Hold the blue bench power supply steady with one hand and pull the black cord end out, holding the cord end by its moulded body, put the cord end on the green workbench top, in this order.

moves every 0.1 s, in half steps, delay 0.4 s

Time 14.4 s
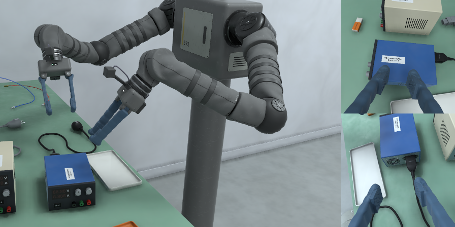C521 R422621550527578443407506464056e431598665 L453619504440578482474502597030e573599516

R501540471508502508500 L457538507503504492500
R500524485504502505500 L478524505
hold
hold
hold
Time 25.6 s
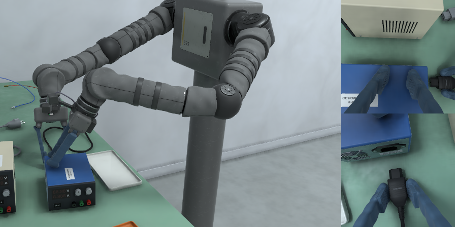C521 R420657537513592463405500467028e446588637 L427639508451586490480500598030e542592519

R498480505 L510494502
R494456516500500500523 L521474504500500500540
R493424529 L534446509
R494406537 L540420511500500500500
R497394540 L543410514
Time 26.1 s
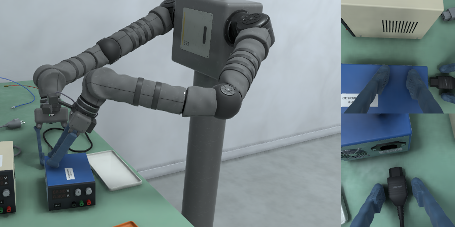C521 R419657537512592463405499467047e445589637 L427639508451586490480500598030e542592519

R502390540501500497500 L542408517
R509398537 L537416517
R513410531 L530426515
R511440521e482482519 L520448511
R507468510
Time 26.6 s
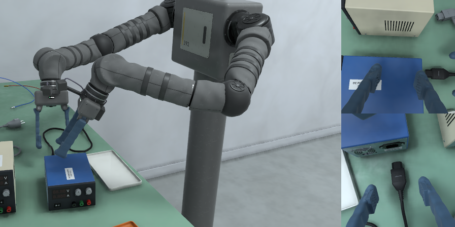C521 R418642542512592463405499468070e436586646 L433628509450586489479500598068e548587515

hold
R500498500
hold
hold
hold
